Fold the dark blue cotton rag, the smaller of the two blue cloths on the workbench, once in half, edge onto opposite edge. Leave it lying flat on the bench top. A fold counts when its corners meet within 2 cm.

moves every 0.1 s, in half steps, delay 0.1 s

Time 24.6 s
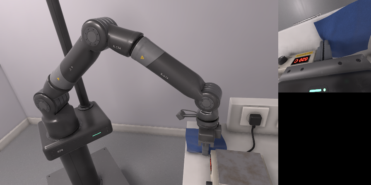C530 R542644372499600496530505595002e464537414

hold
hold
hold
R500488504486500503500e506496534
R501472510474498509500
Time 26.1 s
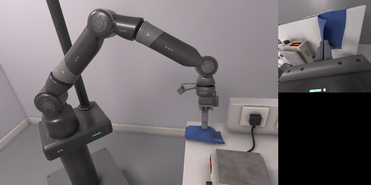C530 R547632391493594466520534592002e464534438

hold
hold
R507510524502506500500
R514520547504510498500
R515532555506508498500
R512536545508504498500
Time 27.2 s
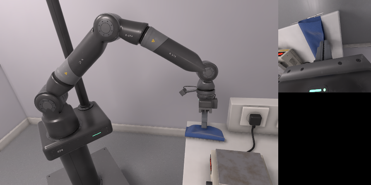C530 R550642404493597475526526593002e468538440

R500498500
hold
hold
R500500500500500500538
hold
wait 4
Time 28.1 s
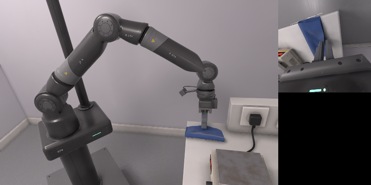C530 R550642404493597475526526593012e468538440

hold
hold
hold
hold
R500488502504500498500
R502470506510498497500
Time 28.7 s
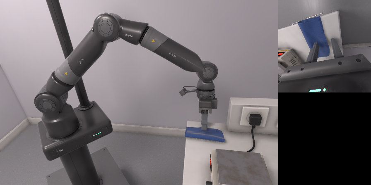C530 R550642404493597475526526593040e468538440

R497444512516498497500
R489418519518500497500
R477402519518500495500
R467400522516500495500e440446493
R463410518518500497500
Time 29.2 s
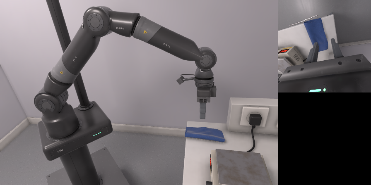C530 R548626407497599487525513596040e459529435

R463424520518500497500
R469448510514500497500
R484474507
R496494500
hold
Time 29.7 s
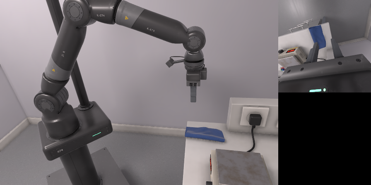C530 R541609411500600500526500597040e447520433

hold
hold
hold
hold
hold
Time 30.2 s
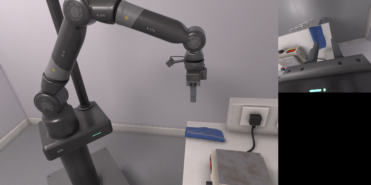C530 R541610411500600500526500597040e447520433

hold
hold
hold
hold
hold
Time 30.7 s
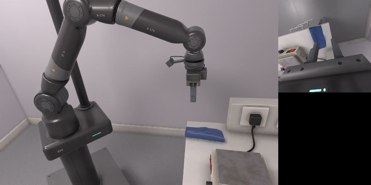C530 R541610411500600500526500597040e447520433

done
